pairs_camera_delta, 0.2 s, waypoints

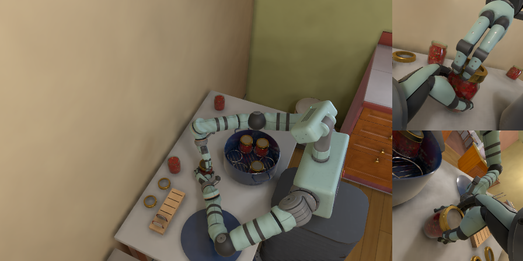R 49 168 1707, -2 66 75, 28 73 -63, 58, tips 13 5 105, 18 75 105, 4 76 105. L 53 208 1752, 38 -38 85, 92 28 -28, 59, tips 13 -4 105, 18 -75 105, 3 -77 105. Base. Camera 2345, -4 -65 -76

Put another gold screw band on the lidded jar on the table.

R: position x=-1 y=+1 z=+1 rotation rx=+0.0 ry=+2.3 rz=-2.0 grip=-14 thumb thumb_x=+0 thumb_y=+24 thumb_z=-3 index index_x=-2 index_y=-16 index_z=-1 middle middle_x=+0 middle_y=-9 middle_z=-1 | L: position x=+0 y=+1 z=+0 grip=-15 thumb thumb_x=+1 thumb_y=-26 thumb_z=-3 index index_x=-1 index_y=+17 index_z=-1 middle middle_x=+0 middle_y=+10 middle_z=-1 | base forward=+0 left=+0 turn_left=+0.0
